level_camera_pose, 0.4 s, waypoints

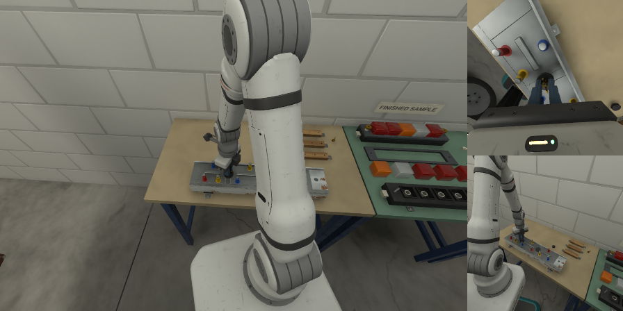R -20 660 445, 0 100 -1, 48 1 88, 13. Base. Head -15 52. Camera 747, 0 78 62, 100 0 0
R495665361500600499548501588013 B500500500 E500500

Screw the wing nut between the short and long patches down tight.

R495665361500600499572500570000
